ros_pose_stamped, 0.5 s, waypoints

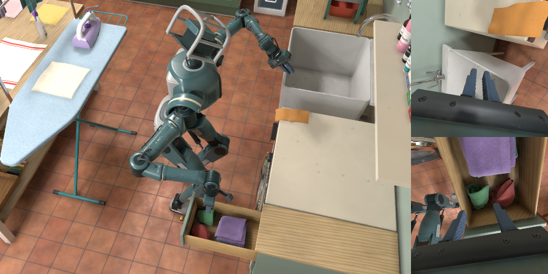R 226 -502 858, -3 0 -100, 1 -100 0, 56. L 475 252 1029, 70 -3 -72, -72 2 -70, 14. Base. Camera 399 -1351 2458, -14 60 -79, 97 23 0
right_pose: {position: {x: 0.2261, y: -0.5022, z: 0.8581}, orientation: {x: 1.000, y: 0.004, z: -0.017, w: 0.001}}
right_gripper: {position: 0.0557}
left_pose: {position: {x: 0.4748, y: 0.2516, z: 1.0294}, orientation: {x: -0.643, y: 0.667, z: -0.274, w: 0.258}}
left_gripper: {position: 0.0136}
base: {forward: 0.0000, left: 0.0000, turn_left: 0.000}

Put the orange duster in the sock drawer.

right_pose: {position: {x: 0.3162, y: -0.4646, z: 0.9286}, orientation: {x: 0.957, y: 0.259, z: 0.084, w: 0.100}}
right_gripper: {position: 0.0597}
base: {forward: 0.0001, left: 0.0000, turn_left: 0.000}
